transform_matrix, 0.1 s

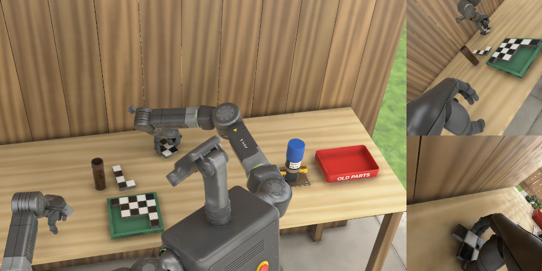R 629 -274 18, 0 0 -100, -2 -100 0, 54, tips 15 11 125, 23 80 125, 6 80 125, -10 40 62, -21 39 56. L 479 261 113, 0 -1 -100, -64 77 0, 37, tips 15 -20 125, 23 -73 125, 7 -72 125, -10 -40 66, -21 -39 59. Base. Camera -626 690 1420, 56 -51 -65, -66 -75 2
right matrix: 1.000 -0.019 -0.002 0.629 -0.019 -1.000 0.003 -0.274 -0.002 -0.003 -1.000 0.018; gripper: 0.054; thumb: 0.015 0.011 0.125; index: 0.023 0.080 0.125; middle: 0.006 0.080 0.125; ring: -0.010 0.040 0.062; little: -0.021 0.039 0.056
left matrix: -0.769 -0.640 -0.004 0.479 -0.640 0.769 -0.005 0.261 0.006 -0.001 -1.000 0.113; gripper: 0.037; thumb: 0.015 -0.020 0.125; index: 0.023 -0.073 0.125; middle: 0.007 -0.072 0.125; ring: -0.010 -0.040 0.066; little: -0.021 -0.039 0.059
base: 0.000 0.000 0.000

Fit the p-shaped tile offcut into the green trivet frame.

right matrix: 1.000 -0.019 -0.002 0.628 -0.019 -1.000 0.003 -0.274 -0.002 -0.003 -1.000 0.019; gripper: 0.039; thumb: 0.016 0.029 0.123; index: 0.023 0.071 0.125; middle: 0.006 0.070 0.123; ring: -0.010 0.040 0.059; little: -0.021 0.039 0.055
left matrix: -0.769 -0.640 -0.004 0.479 -0.640 0.769 -0.004 0.261 0.005 0.000 -1.000 0.113; index: 0.023 -0.072 0.125
